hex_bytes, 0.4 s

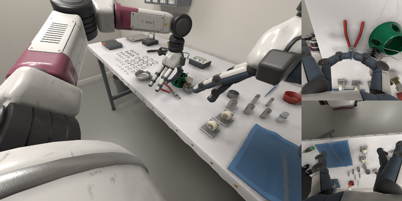R 175 166 143, -1 100 0, -60 0 80, 126, tips 0 -76 145, 23 102 129, 0 74 147, -23 102 129. L 95 326 498, -1 100 -2, 80 2 60, 1, tips 0 12 129, 23 -103 129, 0 -7 131, -23 -102 129. Camera 385, 0 66 75, 100 0 0

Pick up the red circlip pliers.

800800800800800800000800800800800800800800800800800800800839808898800800800A6180089C813800800800800762801800800800
